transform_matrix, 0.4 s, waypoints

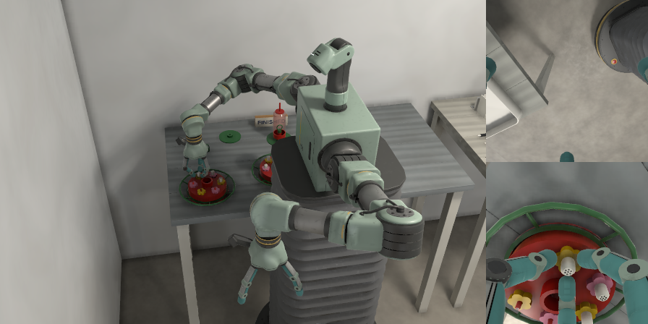R 427 -368 60, -3 4 -100, -97 -23 2, 24, tips 0 -20 146, 17 10 146, -17 10 146. L 303 422 317, 0 0 -100, 0 -100 0, 142, tips 0 82 147, 71 -41 147, -71 -41 147. Base. Camera 474 1263 1352, -11 -79 -61, -99 15 -2
right matrix: 0.233 -0.972 -0.030 0.427 -0.971 -0.234 0.042 -0.368 -0.047 0.019 -0.999 0.060; gripper: 0.024; thumb: 0.000 -0.020 0.146; index: 0.017 0.010 0.146; middle: -0.017 0.010 0.146
left matrix: 1.000 0.000 -0.002 0.303 0.000 -1.000 -0.001 0.422 -0.002 0.001 -1.000 0.317; gripper: 0.142; thumb: 0.000 0.082 0.147; index: 0.071 -0.041 0.147; middle: -0.071 -0.041 0.147
base: 0.000 0.000 0.000

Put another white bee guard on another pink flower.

right matrix: 0.225 -0.974 -0.030 0.430 -0.973 -0.226 0.044 -0.379 -0.049 0.019 -0.999 0.080; index: 0.017 0.010 0.147
left matrix: 1.000 0.001 -0.001 0.304 0.001 -1.000 -0.001 0.422 -0.001 0.001 -1.000 0.317
